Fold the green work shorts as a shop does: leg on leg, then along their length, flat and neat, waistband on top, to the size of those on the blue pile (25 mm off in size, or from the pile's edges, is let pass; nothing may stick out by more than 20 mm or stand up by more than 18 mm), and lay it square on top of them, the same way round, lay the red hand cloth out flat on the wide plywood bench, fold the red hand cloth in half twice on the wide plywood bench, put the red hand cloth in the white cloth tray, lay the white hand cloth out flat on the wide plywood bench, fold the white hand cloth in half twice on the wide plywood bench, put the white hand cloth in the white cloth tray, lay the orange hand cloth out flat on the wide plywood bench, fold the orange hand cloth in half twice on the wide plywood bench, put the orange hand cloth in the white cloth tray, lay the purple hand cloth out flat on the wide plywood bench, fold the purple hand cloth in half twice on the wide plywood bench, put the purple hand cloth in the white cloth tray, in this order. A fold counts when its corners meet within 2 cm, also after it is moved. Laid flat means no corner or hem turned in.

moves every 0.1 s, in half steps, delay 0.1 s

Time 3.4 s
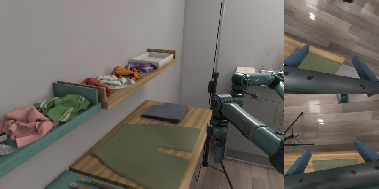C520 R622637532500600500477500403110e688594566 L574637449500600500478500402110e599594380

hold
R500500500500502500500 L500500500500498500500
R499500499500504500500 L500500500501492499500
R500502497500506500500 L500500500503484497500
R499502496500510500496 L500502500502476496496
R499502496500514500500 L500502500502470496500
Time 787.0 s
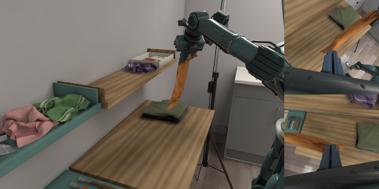C520 R565555553441581501501500600003e632551606 L543555502487581557597500524002e586537410

hold
hold
hold
hold
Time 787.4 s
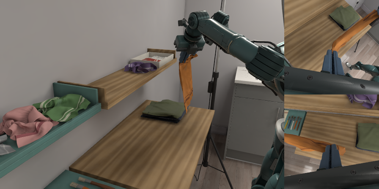C520 R565555553441581501501500600003e632551606 L543555502487581557597500524002e586537410

hold
hold
hold
hold
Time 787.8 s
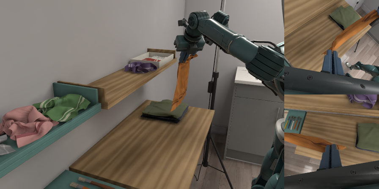C520 R565555553441581501501500600003e632551606 L543555502487581557597500524002e586537410

hold
hold
hold
hold
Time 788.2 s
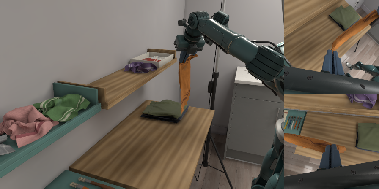C520 R565555553441581501501500600003e632551606 L543555502487581557597500524002e586537410

hold
hold
hold
hold
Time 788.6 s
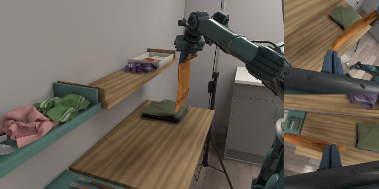C520 R565555553441581501501500600003e632551606 L543555502487581557597500524002e586537410

hold
hold
hold
hold
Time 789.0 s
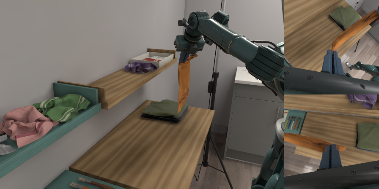C520 R565555553441581501501500600003e632551606 L543555502487581557597500524002e586537410

hold
hold
hold
hold
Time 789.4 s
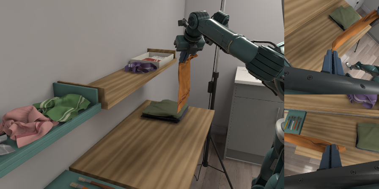C520 R565555553441581501501500600003e632551606 L543555502487581557597500524002e586537410

hold
hold
hold
hold
